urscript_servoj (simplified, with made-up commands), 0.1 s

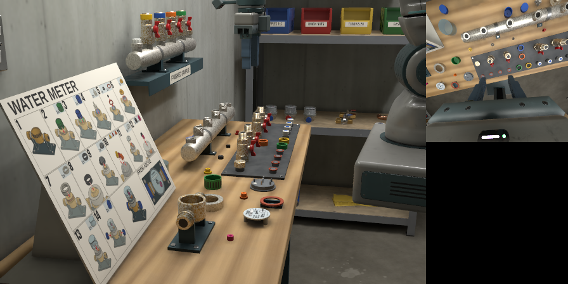R joints -14 8 -16 115 2 58 -3, 462 -4 248, 0 0 -100, 1 -100 0, 49. Torso joints 509. Camera 54 1193 401, 38 -89 -27, -92 -39 -1
servoj([-0.2489, 0.1322, -0.2792, 2.0052, 0.0374, 1.0115, -0.0557])
rq_move(141)
set_torso([0.509])

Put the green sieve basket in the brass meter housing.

servoj([-0.3301, 0.1734, -0.2198, 2.0177, 0.0408, 0.9574, 0.0735])
